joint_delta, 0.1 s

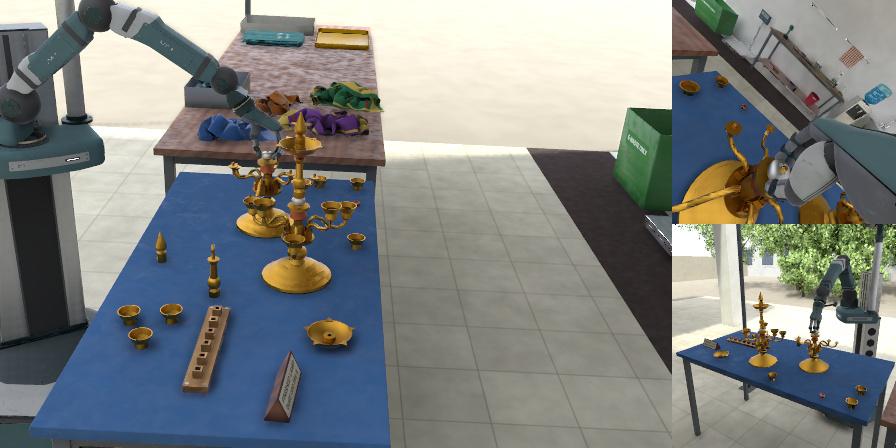R joints -60 37 86 19 1, 384 585 221, -1 1 -100, 52 86 1, 25, tips 15 26 124, 21 66 125, 4 66 125. Torso joints 582. Base. Camera 2158 -291 931, -77 48 -42, 51 86 4

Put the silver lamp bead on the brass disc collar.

R500501502496500485t501516496i499490497m500496499 B500500500
